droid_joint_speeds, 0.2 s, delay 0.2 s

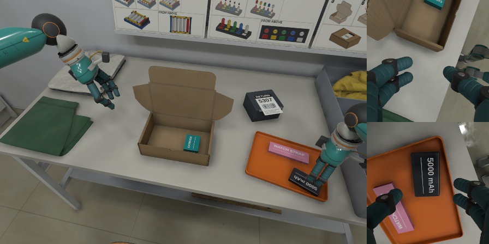R joints 103 93 -84 90 -78 82 44, 508 -453 895, -1 -1 -100, -91 42 0, 68, tips 0 -43 145, 12 41 147, -12 42 147. L joints 122 77 -85 88 -53 79 -124, 549 201 1029, 1 -43 -90, -94 -32 14, 40, tips 0 29 146, 12 -28 147, -12 -28 147. Torso joints 404. Base. Camera 124 -123 1477, 64 14 -76, 21 -98 -1

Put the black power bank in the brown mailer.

[-0.14, -0.09, -0.03, -0.08, -0.04, -0.17, -0.03, 0.46, 0.000, 0.000, 0.000, 0.000, 0.000, 0.000, 0.000, 0.000, 0.000, 0.00, -0.01, 0.00, -0.01, 0.00, 0.00, 0.00, 0.68, 0.000, 0.000, 0.000, 0.000, 0.000, 0.000, 0.000, 0.000, 0.000, 0.000, 0.000, 0.000, 0.00]
